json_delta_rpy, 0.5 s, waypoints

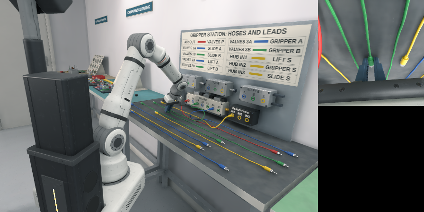R 604 -76 15, 29 41 -87, -81 58 0, 12. Base. Camera -528 -422 408, 90 32 -30, 34 -94 2

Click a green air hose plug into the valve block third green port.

{"arm": {"position": {"x": -6.4, "y": -13.5, "z": 25.8}, "rotation": {"roll": 0.0, "pitch": 0.1, "yaw": -4.0}, "grip": 0.00}}
